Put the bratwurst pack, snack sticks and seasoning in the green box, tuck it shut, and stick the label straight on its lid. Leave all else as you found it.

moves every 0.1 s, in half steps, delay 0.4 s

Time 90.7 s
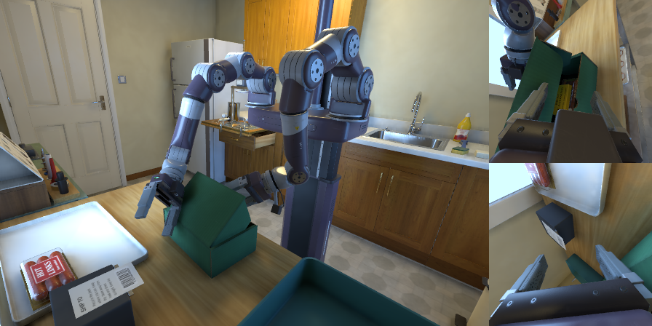C520 R449586370494550413541580543093e472499450 L489588410412548506545576546084e535492402

R516492517476500519500 L523502530500500500503
R518492521475500521500 L531488536500502500503
R520494522475502523500 L536482535
R518496521472502524500 L541474521499498497496
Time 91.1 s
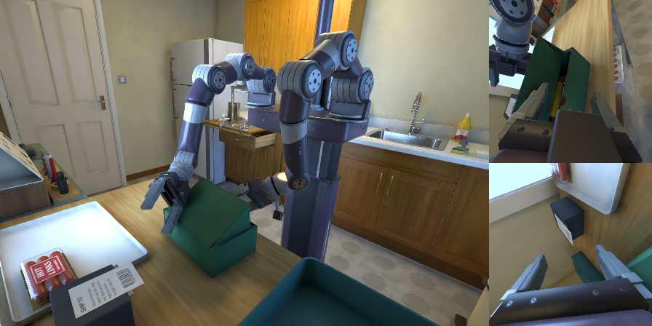C520 R450582372488534407527592529092e473500450 L491595412413549506546575548084e535498402

R516498517473500522500 L545468505498496495489
R514502516480500517500 L551460484497492492500
R513506514485500512500e501528503 L555452468499490488491e543440461
R510508512489500508500 L558444458498488486500
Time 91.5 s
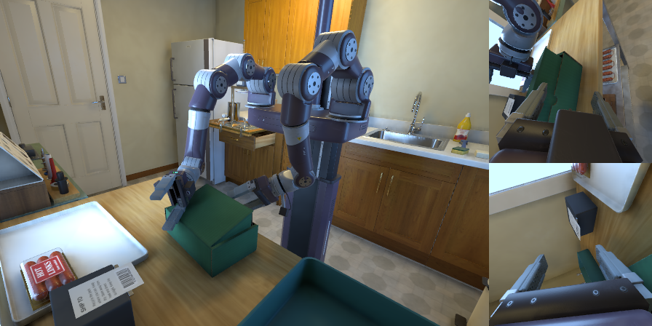C520 R453579374484517403513598515093e474504450 L498594418413550507546575548087e536499404

R509510509 L558442454497488485493
R507512508497502501500 L555448455496486486500
R505512507 L547452457498488487496
Re510520507 L535464468498490490500
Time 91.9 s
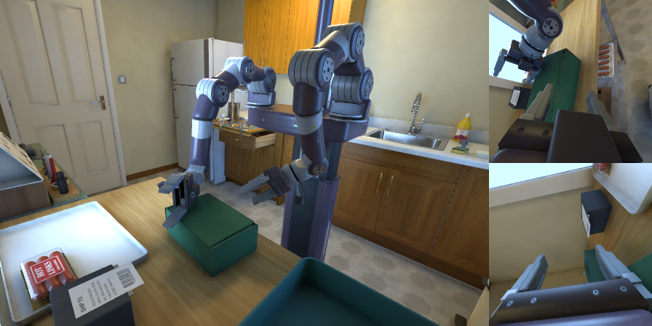C520 R455576376483501401500600501092e475511451 L508586416416555501548572549067e542489399

L523476478499494493500
L511488488
L505494494499498497500
hold
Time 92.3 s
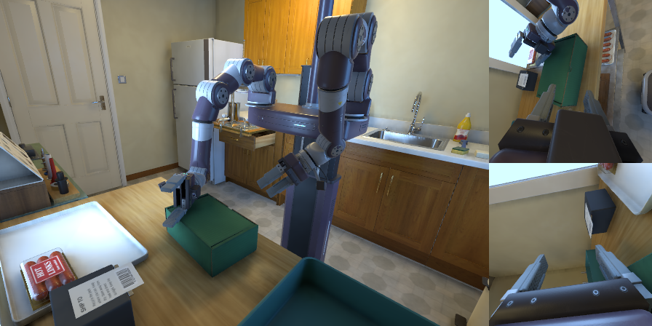C520 R455576377483498401497600499092e475512451 L519576407423563493551569552056e554473394

hold
hold
R505488507 L494488477501498498500
R504462509499502497473 L488478449502496496495
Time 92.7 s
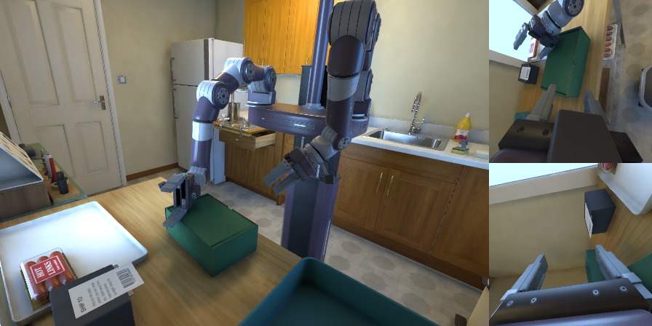C520 R455576377483498401497600499092e475512451 L522573403425565490552567553056e558468394

R502442517506502492500 L485468422502494492500
R503436529516502483460 L483462408503492490500
R505448546527502474460 L481458399503492490500
R508464558537504468460 L479458398504492488500
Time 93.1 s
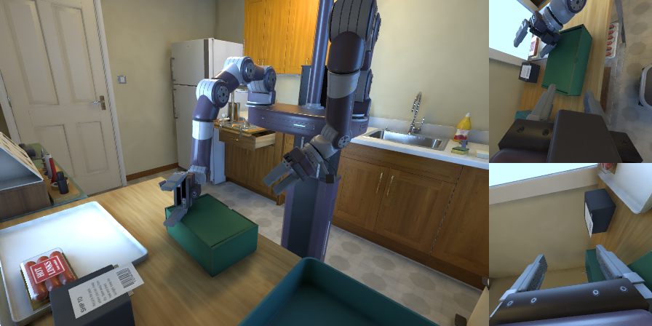C520 R455575377483499401498600499094e475511451 L522572402426566490552567554056e558466394

R510474566542504463475 L480458397504490488500
R513478570543502461500 L480458397503490490500
R514480573545502462500 L480458397503490490500
R516484574545502462500 L480458397503490490500
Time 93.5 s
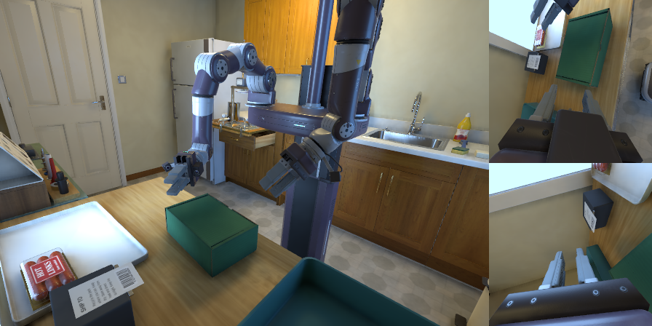C520 R456565383482512402509599510025e474491452 L518565383430570488553562558051e561455395

R516484576544502464500 L481458399503490490500
R517484579544502464500 L481462407503492490500
R519482580545502462500 L484468426502494492500
R518484577545504462500 L488478449501494494500
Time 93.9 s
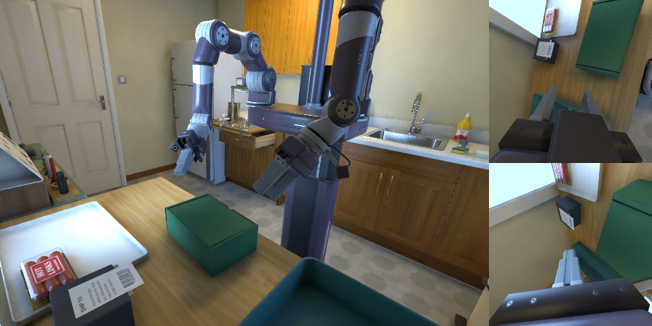C520 R459560398489548413537583541000e475467460 L513556358437577486554555564051e562448394

R516484574543504466500 L493488474
R516486569538502470500
R512490554528502476500
R508494536519502485500
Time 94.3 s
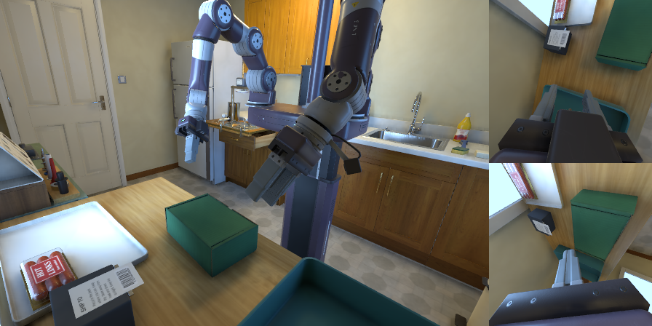C520 R463557412502570429555559560000e476451470 L509549342443581485554551567051e561448391

R505496521512500490500 L501498503
R503498511
hold
hold
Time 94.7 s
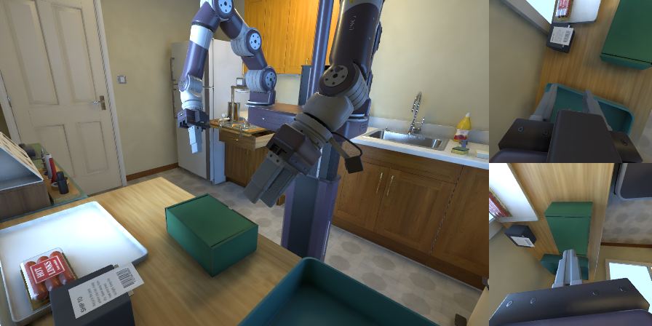C520 R466554426518584449566528570000e476443475 L508548338444581484554550568051e561449390

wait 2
B501499499
B506494489
B514484472
B522474456
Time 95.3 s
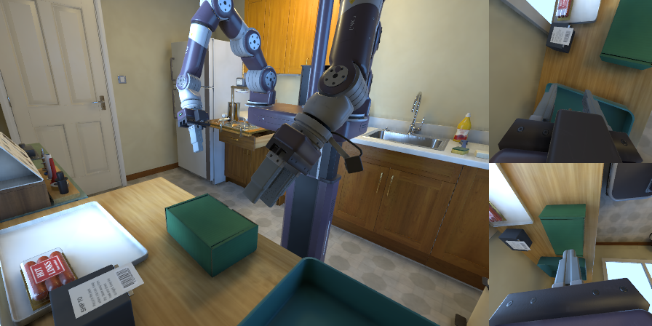C520 R467554428521586453567523571000e476442476 L508548338444581484554550568051e561449391

B525471450
R487502507501500498500 B522474456
R501498503 B514484472
hold
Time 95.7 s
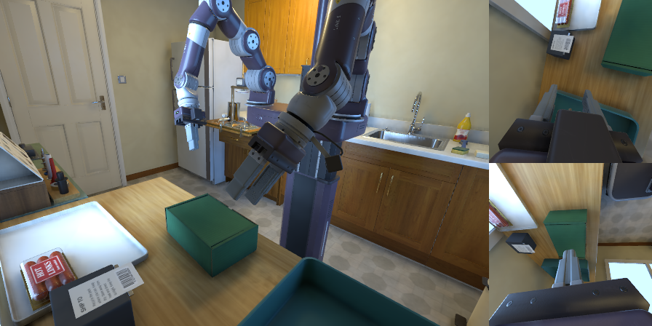C520 R460553432518586452570524567000e472442479 L497548341443581487557550565051e554449391

hold
hold
hold
hold
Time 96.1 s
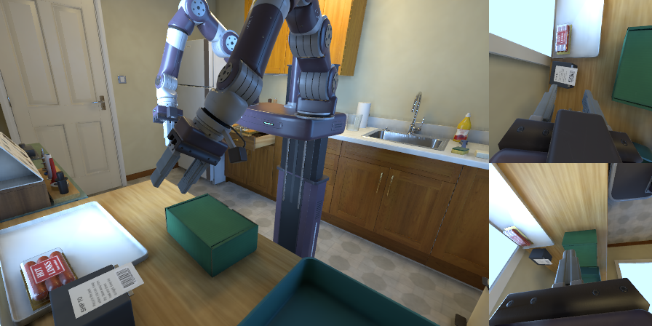C520 R438555446514586450577522560000e458442491 L465548351443582493564549558051e528449394

hold
hold
hold
hold
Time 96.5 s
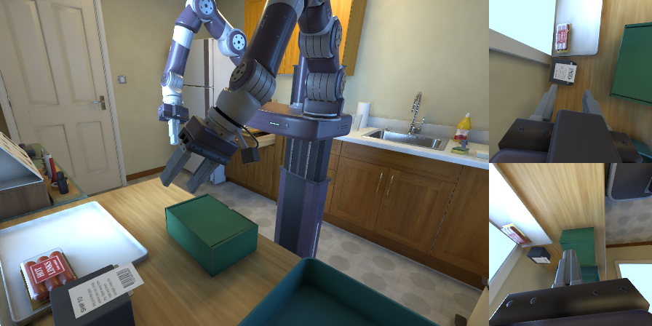C520 R442553444513586451577523560000e458442491 L470548350442581493563550559051e529449393

hold
Re507508504 L491522495498500499500e491526495
L480548492496498500500
L472572485494496499500
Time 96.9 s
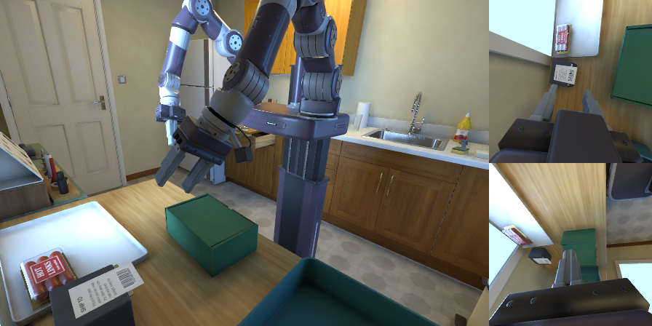C520 R440554445513586451577522560000e458442491 L468548350443582493564550559051e528449394

L467582481491496500500
L464594479491496500500
L462592478491496500500
L459586479491496500500
